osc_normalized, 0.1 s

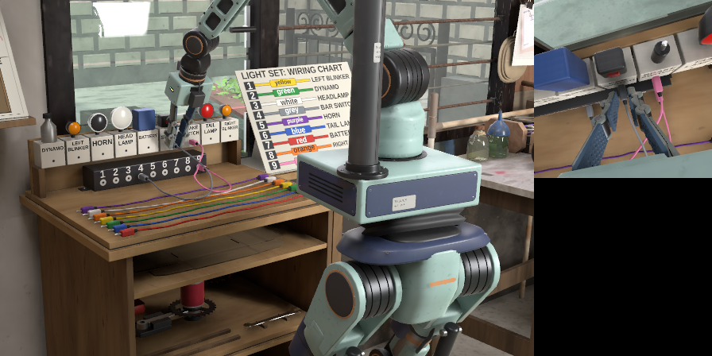R 631 211 120, 42 8 -90, 19 -98 0, 19. Camera -1146 883 530, 85 -45 -26, -46 -89 1

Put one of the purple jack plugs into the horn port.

[-0.016, -0.003, 0.016, 0.000, 0.000, 0.000, 0.61]
